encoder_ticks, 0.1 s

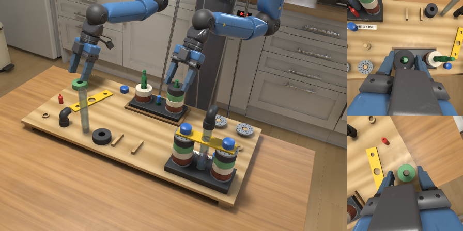R joints 15 -11 111 -2 -74 5, 443 -320 92, 40 -15 -91, -34 -94 0, 65. L joints -33 -16 122 -13 -74 22, 420 57 157, 57 -10 -82, -18 -98 0, 57. Torso joints 730. Base. Camera 1306 383 741, -75 -27 -60, -40 91 8
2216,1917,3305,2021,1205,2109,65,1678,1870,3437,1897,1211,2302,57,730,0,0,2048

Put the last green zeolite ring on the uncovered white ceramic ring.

2214,1916,3263,2020,1249,2113,65,1678,1870,3438,1897,1211,2302,49,730,0,0,2048
